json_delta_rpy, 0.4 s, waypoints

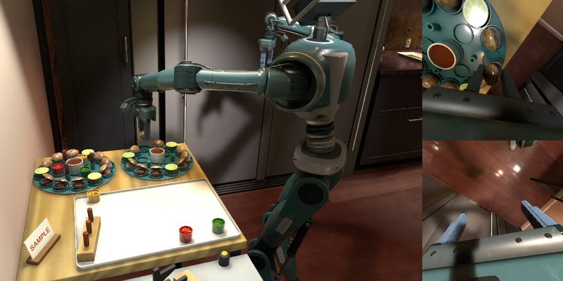R 324 -451 258, 0 0 -100, 0 100 0, 110. L 592 215 73, 0 1 -100, 86 -51 -1, 35. Base. Camera -159 1307 671, 36 -83 -42, -91 -41 4

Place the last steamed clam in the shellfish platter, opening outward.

{"right": {"position": {"x": 0.1, "y": -0.2, "z": -0.1}}, "left": {"position": {"x": 0.8, "y": 0.2, "z": -6.5}, "rotation": {"roll": 0.0, "pitch": 0.2, "yaw": -0.1}, "grip": 0.28}}
